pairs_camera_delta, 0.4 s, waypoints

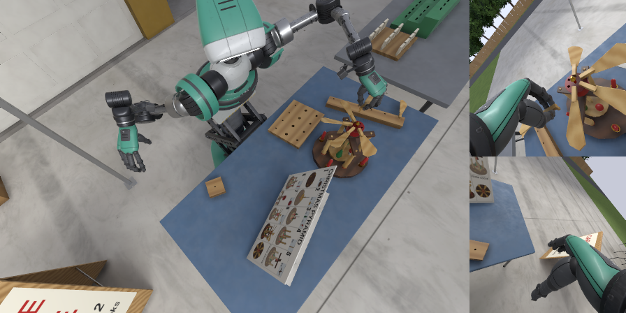R -340 -5 815, 13 46 88, -5 89 -46, 96, tips 15 -12 123, 21 106 124, 4 106 125, -13 107 122, -28 104 102. L 512 -203 847, 18 45 87, -64 -62 46, 5, tips 15 -35 124, 23 -55 125, 6 -55 125, -10 -42 56, -22 -41 51. Base. Camera 1744, -13 -46 -88

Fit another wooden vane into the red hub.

R: position x=+0 y=+0 z=+0 thumb thumb_x=+0 thumb_y=+0 thumb_z=+0 index index_x=+0 index_y=+0 index_z=+0 ring ring_x=+0 ring_y=+0 ring_z=+0 | L: position x=-15 y=+44 z=-36 rotation rx=-0.1 ry=+1.1 rz=+0.6 grip=-5 thumb thumb_x=+1 thumb_y=-14 thumb_z=-5 index index_x=-1 index_y=+7 index_z=-2 middle middle_x=+0 middle_y=+6 middle_z=-3 ring ring_x=+0 ring_y=+1 ring_z=+0 little little_x=+1 little_y=+1 little_z=+1 | base forward=+0 left=+0 turn_left=+0.0
